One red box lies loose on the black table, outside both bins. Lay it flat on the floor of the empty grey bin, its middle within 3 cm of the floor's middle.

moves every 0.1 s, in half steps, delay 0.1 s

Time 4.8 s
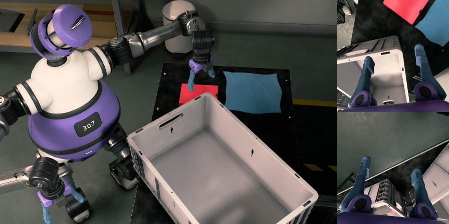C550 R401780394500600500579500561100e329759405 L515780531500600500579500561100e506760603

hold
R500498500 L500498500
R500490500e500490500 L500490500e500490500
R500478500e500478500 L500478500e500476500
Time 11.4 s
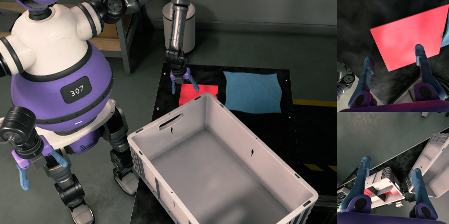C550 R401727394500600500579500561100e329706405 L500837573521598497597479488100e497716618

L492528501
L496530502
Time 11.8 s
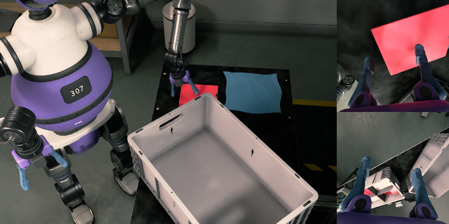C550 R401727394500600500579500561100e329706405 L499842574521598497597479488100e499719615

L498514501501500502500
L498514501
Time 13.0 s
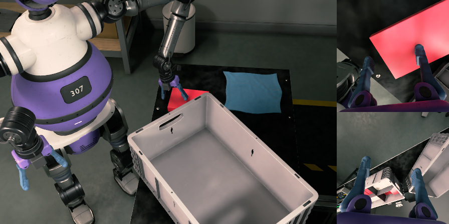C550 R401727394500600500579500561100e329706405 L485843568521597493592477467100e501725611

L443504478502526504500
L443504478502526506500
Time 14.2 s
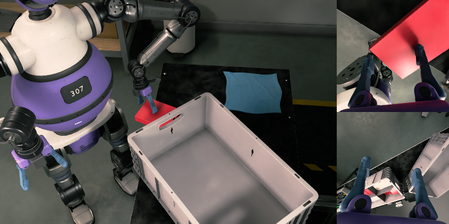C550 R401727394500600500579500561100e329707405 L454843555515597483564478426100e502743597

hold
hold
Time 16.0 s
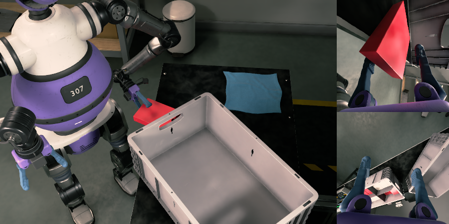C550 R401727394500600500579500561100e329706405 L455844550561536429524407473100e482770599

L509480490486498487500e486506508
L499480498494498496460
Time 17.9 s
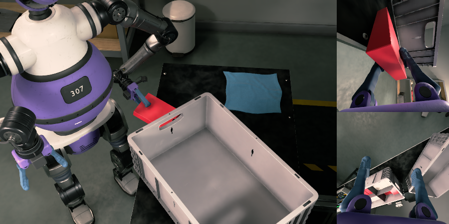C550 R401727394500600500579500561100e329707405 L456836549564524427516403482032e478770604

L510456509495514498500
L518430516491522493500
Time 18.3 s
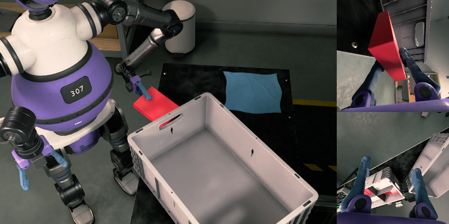C550 R401727394500600500579500561100e329707405 L458825551555519419511402485031e484763607

L524396527479526487500
L529396518477524486500
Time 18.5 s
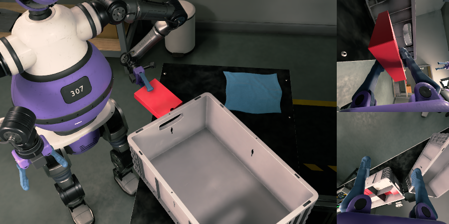C550 R401727394500600500579500561100e329707405 L461814554547511412506401490031e489753611

L534396509477522486500
L543400495479518487500
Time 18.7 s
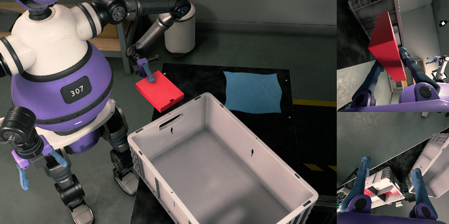C550 R401727394500600500579500561100e329707405 L464802556539502408501400498031e493742614

L551404483480514489500
L558414467483510490500
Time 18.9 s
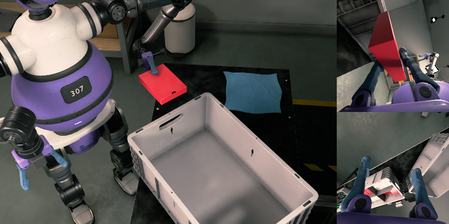C550 R401727394500600500579500561100e329707405 L470791555533494406496400505031e496732616

L561424455486508493500
L565434442490506496500
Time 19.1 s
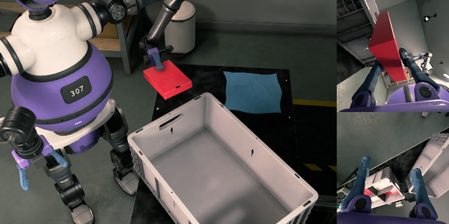C550 R401727394500600500579500561100e329707405 L476782551529487405494401511031e496722618

L566442435492504497500
L566450429496500500500
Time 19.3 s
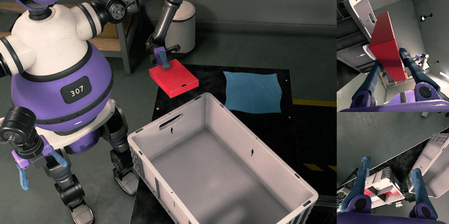C550 R401727394500600500579500561100e329707405 L483775544526484405493401515031e496714619

L563458423501500502500
L561468418504498505500
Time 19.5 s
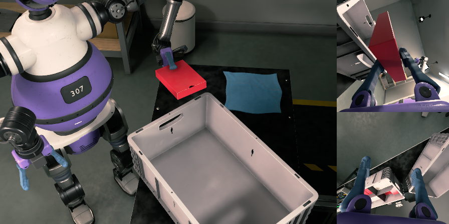C550 R401727394500600500579500561100e329707405 L490770536526483405493401516031e496709619

L561474413505498507500
L560482410508496508500
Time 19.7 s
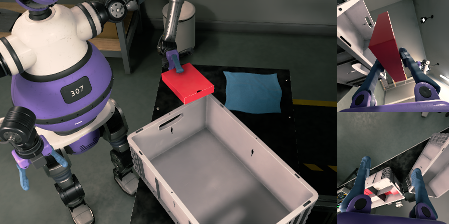C550 R401727394500600500579500561100e329707405 L497767527527486405495401514031e495707620

L556490407510496509500
L551498405514494512500
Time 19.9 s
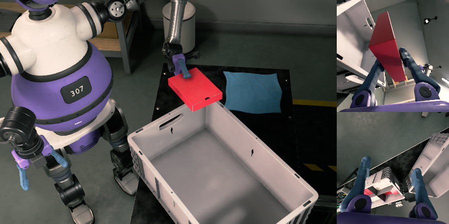C550 R401727394500600500579500561100e329707405 L503765516528490405497401510031e495708619

L549504401516494513500
L545514401519494514500
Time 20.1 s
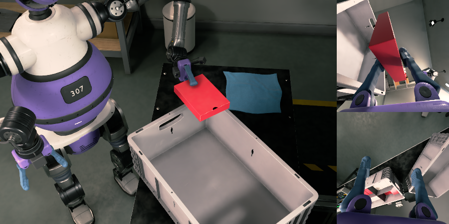C550 R401727394500600500579500561100e329707405 L509765506530496405502400504031e497712618

L540524400520494516500
L534534401523494519500e531558439
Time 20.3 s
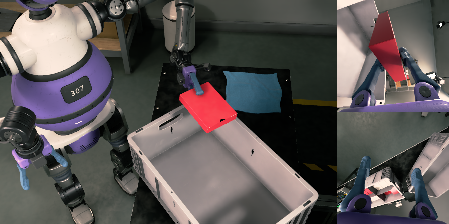C550 R401727394500600500579500561100e329707405 L513767495532505405507400497031e499717615

L526544402526494520500e532554428
L519552405526494520500e532548417
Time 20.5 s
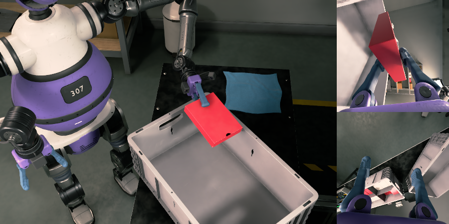C550 R401727395500600500579500561100e329706405 L517771484533516407514402488031e502724609

L513564408526494521500e532540406
L509572414529496522500
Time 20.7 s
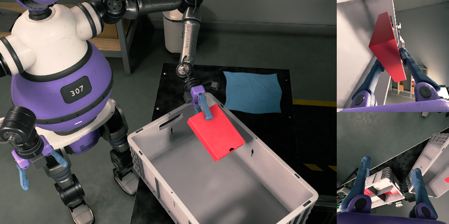C550 R401727394500600500579500561100e329706405 L519777474534528410522405479031e506729600

L505580420530496520500
L501586426528496521500
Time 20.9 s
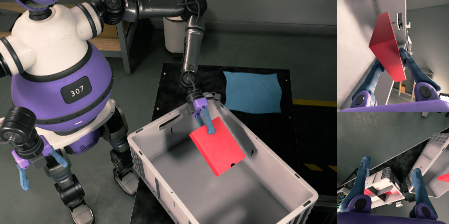C550 R401727394500600500579500561100e329707405 L520785465532540414531410469031e509732589

L500590433527494519500
L499590442527494517500
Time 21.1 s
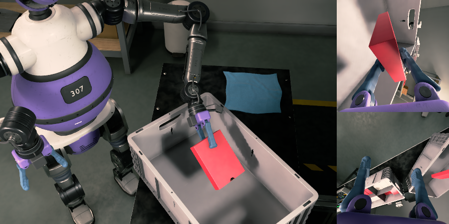C550 R401727394500600500579500561100e329707405 L521795457530551420538416461031e511733577

L501586450524496516500
L500566463516498513500e494500424
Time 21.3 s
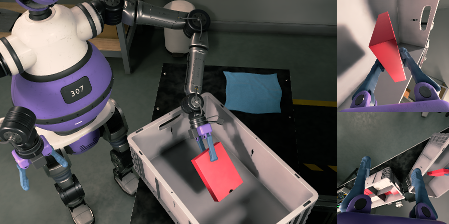C550 R401727394500600500579500561100e329707405 L521804451528561426544423454031e512734566

L501544476510498509500e494498444
L500522489
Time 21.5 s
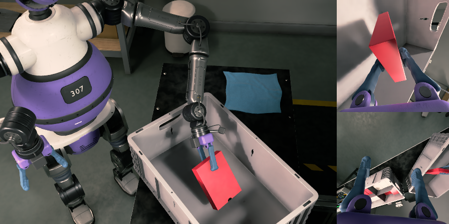C550 R401727394500600500579500561100e329706405 L521811447526566429548428450031e511734557

hold
hold
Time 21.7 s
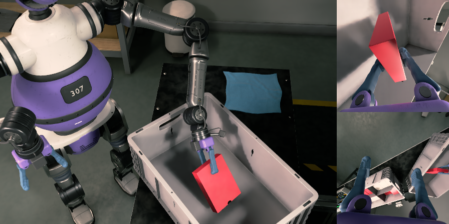C550 R401727394500600500579500561100e329706405 L521813446525567430549429449031e510734553

hold
L500516500501498497500
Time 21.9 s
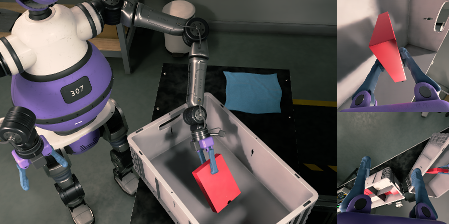C550 R401727394500600500579500561100e329706405 L521813446525567430549429449031e510734553

L500532500500496496500
L498530501500494496500
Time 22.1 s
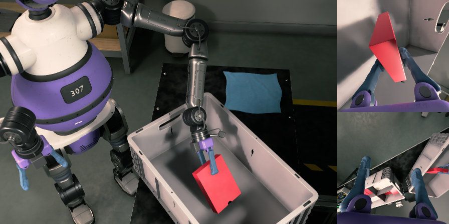C550 R401727394500600500579500561100e329706405 L521815446527567431548429449031e510735553

L498520501501494497512
L495516504
